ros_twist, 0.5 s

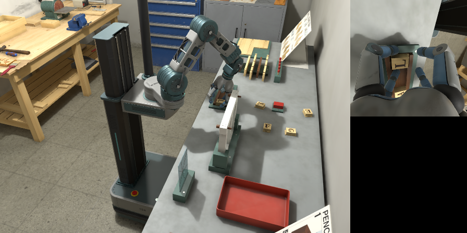R 347 164 842, -28 2 -96, -73 65 22, 67, tips 0 -46 157, 41 0 157, 0 40 157, -49 0 158. Base. Camera 608 -1211 1758, -28 75 -60, 94 33 -3

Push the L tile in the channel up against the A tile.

twist: {linear: {x: -0.006, y: -0.001, z: 0.008}, angular: {x: 0.20, y: 0.01, z: -0.05}}
gripper: {position: 0.071}
thumb: {thumb_x: 0.000, thumb_y: 0.000, thumb_z: 0.000}
index: {index_x: 0.003, index_y: 0.000, index_z: 0.001}
middle: {middle_x: 0.000, middle_y: 0.003, middle_z: 0.000}
ring: {ring_x: 0.003, ring_y: 0.000, ring_z: 0.000}
cmd_vel: {linear: {x: 0.000, y: 0.000}, angular: {z: 0.000}}
